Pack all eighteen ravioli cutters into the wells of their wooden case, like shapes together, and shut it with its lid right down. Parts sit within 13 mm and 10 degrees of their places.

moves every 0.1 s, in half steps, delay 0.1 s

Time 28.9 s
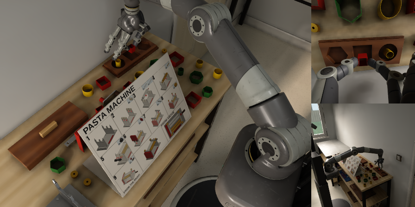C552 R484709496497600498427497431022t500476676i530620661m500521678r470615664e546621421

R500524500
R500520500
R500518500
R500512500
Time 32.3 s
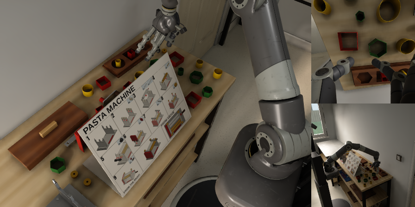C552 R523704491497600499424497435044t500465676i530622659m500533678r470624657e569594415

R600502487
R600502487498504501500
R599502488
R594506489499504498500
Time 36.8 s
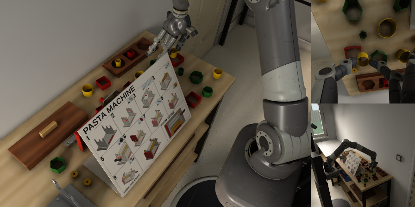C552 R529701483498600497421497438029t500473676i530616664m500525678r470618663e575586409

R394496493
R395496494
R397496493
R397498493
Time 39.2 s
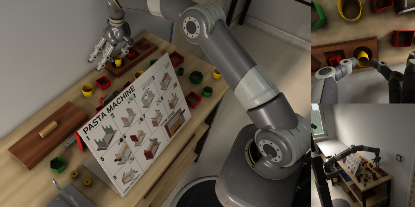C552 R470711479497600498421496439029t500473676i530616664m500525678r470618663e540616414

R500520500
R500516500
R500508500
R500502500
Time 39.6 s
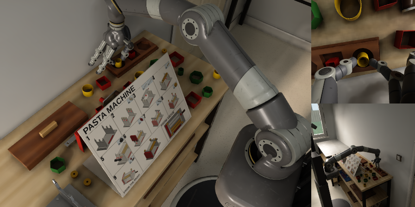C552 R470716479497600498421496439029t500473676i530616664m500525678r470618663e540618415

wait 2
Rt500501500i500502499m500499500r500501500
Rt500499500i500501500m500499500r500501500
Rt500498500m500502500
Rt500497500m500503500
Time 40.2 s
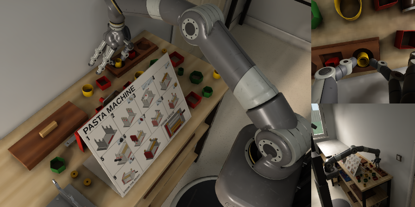C552 R470716479497600498421496439029t500472676i530617664m500525678r470618663e540618415

Rt500496500i500499501m500505500r500499501
Rt500496500i500502498r500501499
Ri500505495m500503500r500504497
Ri500507494r500505496
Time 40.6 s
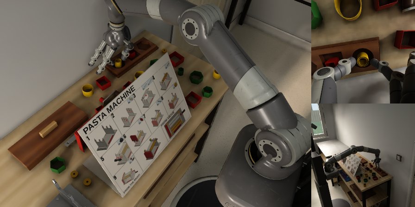C552 R470716479497600498421496439037t500469676i530616664m500529678r470619662e540618415

R502490499i500507494r500505495
R502476499r500503497
R504462500500502500500r500503497
R512454497500506500500
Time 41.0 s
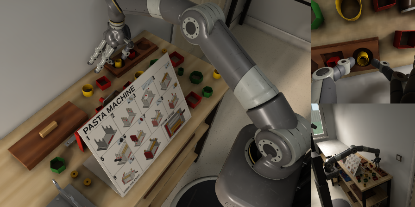C552 R470714479497600498421496439040t500467676i530623658m500531678r470621661e540617414

R522458493499514498500
R534470491497522499500r500505496
R543486490497530499500
R546492490496534498500
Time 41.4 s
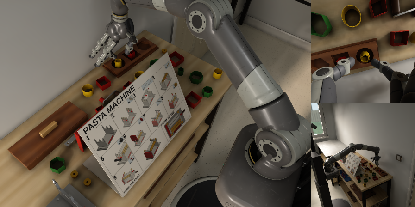C552 R474705478497600498415496448040t500467676i530624657m500531678r470622660e544609412

R543494490496536498500r500501499
R540498492497536499500
R539500495497534499500
R537498496497534499500
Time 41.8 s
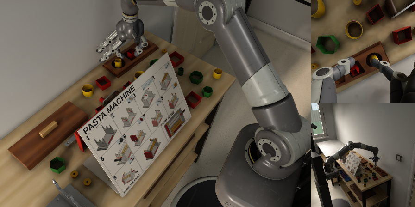C552 R484704476497600497404496473040t500467676i530624657m500531678r470625657e549600410

R535498495497536499500
R535500495497536499500
R533500496497536499500
R531500497497536499500
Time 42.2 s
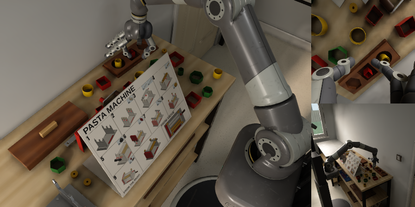C552 R492704475496600496400496501040t500467676i530624657m500531678r470625657e552595407

R529498498497534499500
R531500497497534499500
R531500497498536501500
R529500498498536501500
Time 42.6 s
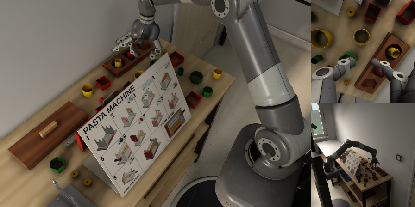C552 R499704474495600495404496528040t500467676i530624657m500531678r470625657e555592405

R530500495498534501500
R529500498498534501500
R529500498498536501500
R529500498498536501500
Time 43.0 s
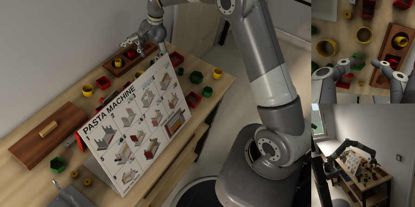C552 R506704474493600496416496554040t500467676i530624657m500531678r470625657e557588403

R529500498497536499500
R528500496498534501500
R528500496498534501500
R529500498498536501500
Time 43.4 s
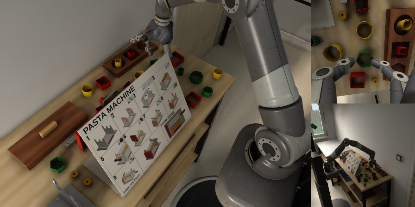C552 R512704473491600497434496575040t500467676i530624657m500531678r470625657e559585400

R528502499498536501500
R528500499498534501500
R529500498498534501500
R528500496501536502500
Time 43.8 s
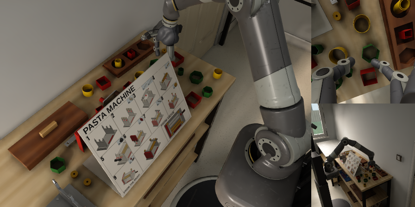C552 R519704473489599499457496590040t500467676i530624657m500531678r470625657e561582398

R529502498501536502500
R528500496499534503500
R528502496498536501500
R527500498500536500500
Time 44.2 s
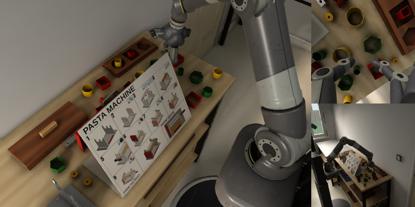C552 R525705473488599502484496599040t500467676i530624657m500531678r470625657e562580395

R527500498501534502500
R529502498499534503500
R529504498499536503500
R528504499501536502500
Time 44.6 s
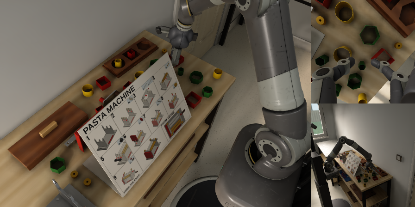C552 R531705472487599505512496599040t500467676i530624657m500531678r470625657e563578392

R527502498501534502500
R528506496501534502500
R527510498501534502500
R522516498501530502500
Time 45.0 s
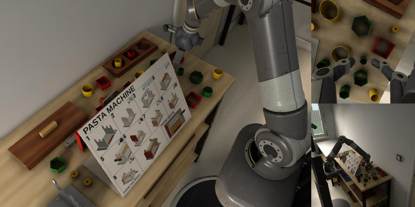C552 R538706472488599509539496592040t500467676i530624657m500531678r470625657e564576390

R516522499500522500500
R512528500500514500500
R506524499500508500500
hold
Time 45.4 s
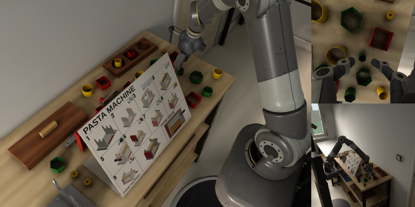C552 R541711472489599512555497583040t500467676i530624657m500531678r470625657e562577391

hold
hold
hold
R500510500500498500500t500502499i500499501m500497499r500498501
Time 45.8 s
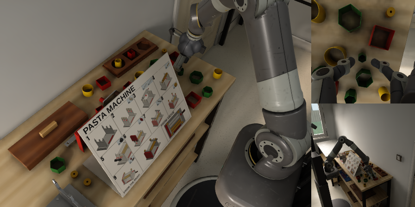C552 R542712472489599512556496583040t500467676i530624657m500531678r470625657e562577391

R499518498i500496503r500496503
R497522499t500502500i500499500r500499501
R499522498t500501500i500497502r500498502
R500520500i500497502m500499500r500496504
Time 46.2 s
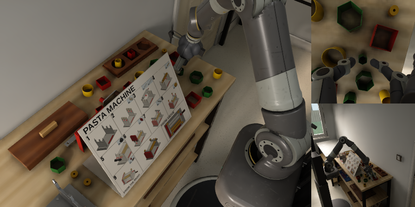C552 R541716471489599512555496583036t500469675i530621659m500528677r470623658e561579393

R500514500t500499501i500503498m500501501r500502499
R500508500t500500501
hold
R500500500
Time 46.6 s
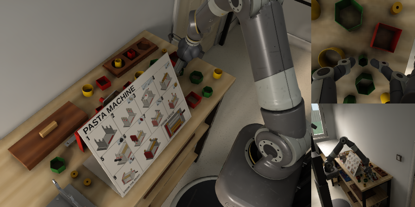C552 R542719471489599512555496583037t500468676i530624657m500529678r470623658e561580395

hold
Rt500505500m500496500
Rt500506500m500489500
Rt500506500
Rt500506500m500495500
Rt500506500m500497500
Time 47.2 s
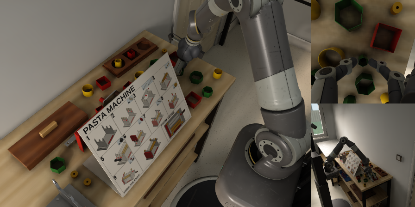C552 R542719471489599512555496583024t500473676i530625657m500521678r470623658e561580395

Rt500503499i500499501m500496499r500501499
R500498500t500501499i500496504r500499501
R500486500i500494505r500498502
R500470500i500495504r500498502
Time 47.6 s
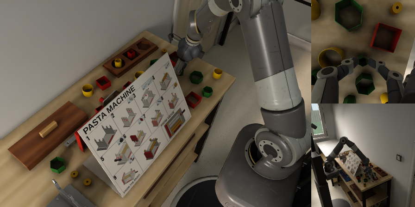C552 R542718471489599512555496583022t500476676i530624658m500521679r470623659e561580394

R500452500r500498502
R498444501i500497502
R489448509500504500500
R478460521498510501500
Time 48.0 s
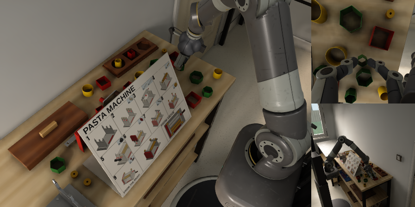C552 R541711471489599512555496583022t500475676i530619662m500520678r470620661e563576389

R461474536498516501500
R450484548499522498500
R439490557499526498500
R431492564500530500500
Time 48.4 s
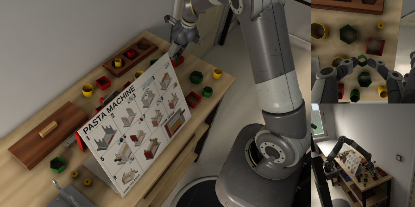C552 R534702479490599512565497576022t500475676i530616663m500520678r470620661e558579390

R431494567503532501500
R429494568503530501500
R428494566501530502500
R431496567501530502500
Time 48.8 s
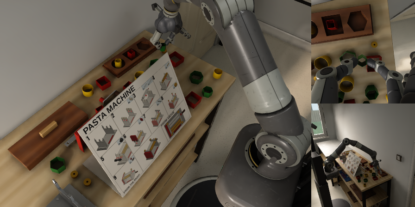C552 R518700494494599514581497558022t500475676i530616663m500520678r470620661e545591397

R435498562503528501500
R441500556503526501500
R452510544501520502500
R467520534501514502500
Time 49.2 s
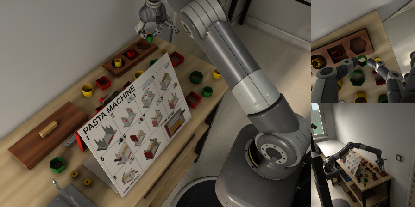C552 R504700507497599515592497539022t500475676i530616663m500520678r470620661e537608406

R484526519501508502500
R493526507
R497516502
hold
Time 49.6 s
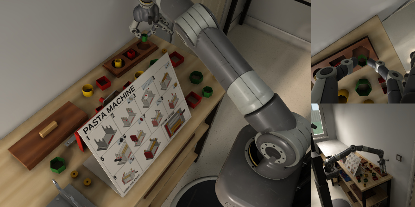C552 R499705512498599515595497532022t500475676i530616663m500520678r470620661e535618411

hold
R499500498
hold
R499506498502500499500
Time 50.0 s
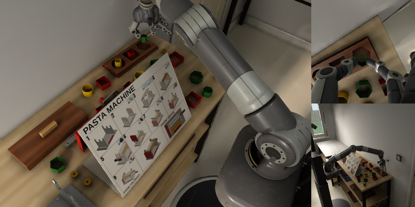C552 R499706512498599516595497532022t500475676i530616663m500520678r470620661e535618411

R496512498
R496522498
R500530500
R501530502
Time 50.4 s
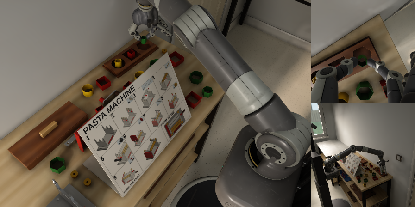C552 R498709512498599516595497532022t500475676i530616663m500520678r470620661e534619410

R500524500
R500520500
R500516500
R500510500
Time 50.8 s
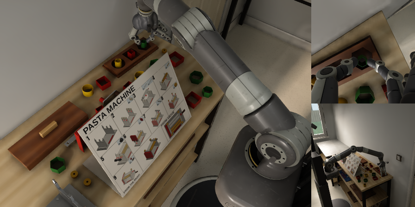C552 R498715512498599516595496532022t500475676i530616663m500520678r470620661e534621411

R500506500
hold
hold
hold
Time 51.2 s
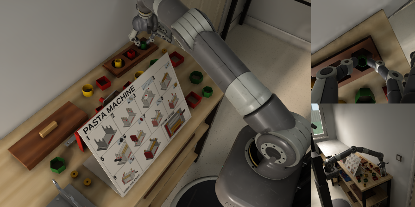C552 R498716512498599516595497532022t500475676i530616663m500520678r470620661e533622411

Rt500501499m500498499
R499498498t500499500m500499500
Rt500498500m500502500
R500498500t500497500m500503500
Rt500496500m500505500
Rt500492500i500502498m500510500r500501499
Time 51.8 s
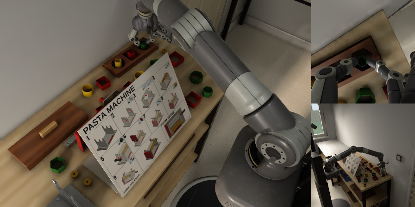C552 R498716512498599517595496532026t500473676i530616663m500522678r470620661e533622411

Rt500488500i500505496m500514500r500503497
Rt500491500i500507495r500504497
Rt500495500r500504497
Ri500503497
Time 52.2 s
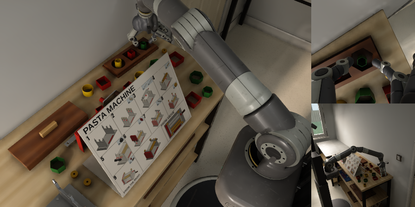C552 R498716512498599516595496532049t500462676i530622659m500535679r470623658e533622411

Ri500501499r500501499
hold
R502492499
R502478499
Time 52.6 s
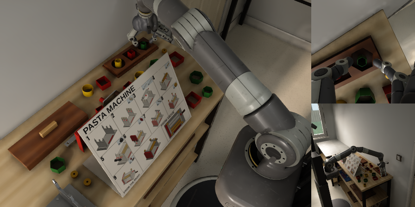C552 R498716512498599516595496532051t500462676i530624657m500536679r470624657e533622411

R503464498
R508454495500502500500
R523456488499504498500
R543468478499506498500
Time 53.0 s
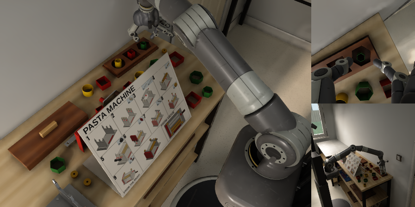C552 R499709511498599517595497531051t500462676i530624657m500536679r470625657e534617410

R562482471500510500500
R578490463500512500500
R588494457498514501500
R592498455497514499500
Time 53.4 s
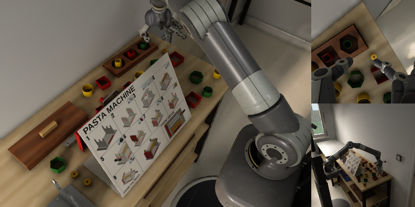C552 R515704504499599517597497523051t500462676i530624657m500536679r470625657e537604403

R592500455499514498500
R592500455499514498500
R593500456499514498500
R593500456499514498500
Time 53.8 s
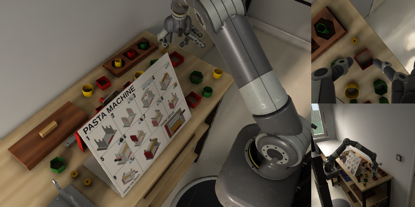C552 R535704494501599517599497513051t500462676i530624657m500536679r470625657e543592395

R592502455499514498500
R592502455499514498500
R593500456497514499500
R592502455497514499500
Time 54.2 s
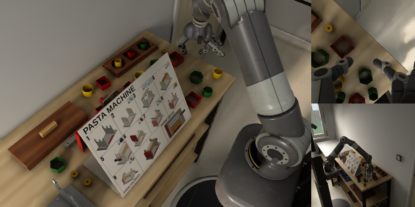C552 R556704484502599517600497502051t500462676i530624657m500536679r470625657e550583390

R591504457499514498500
R587506458499514498500
R577512461499514498500
R564518470500510500500
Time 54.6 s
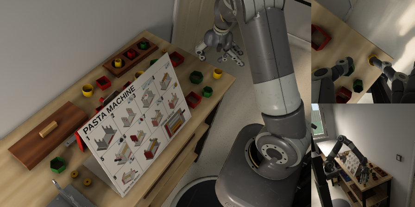C552 R576706474504599516600497491051t500462676i530624657m500536679r470625657e558577387

R544524480500506500500e521496511
R523530488499504498500e508504516
R508526495
hold
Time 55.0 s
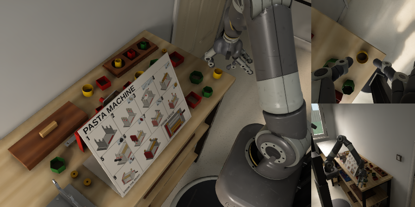C552 R584711470505599515599497487051t500462676i530624657m500536679r470625657e562576388

hold
hold
hold
R499508503
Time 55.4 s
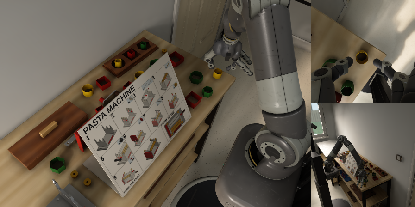C552 R584712470505599515599497487051t500462676i530624657m500536679r470625657e562576389

R498518504
R497522502
R500522500
R502518499500498500500
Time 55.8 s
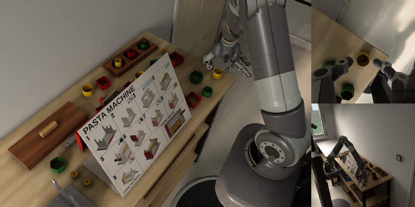C552 R584716470505599515599497487051t500462676i530624657m500536679r470625657e561578391

R500512500
hold
R500502500
hold
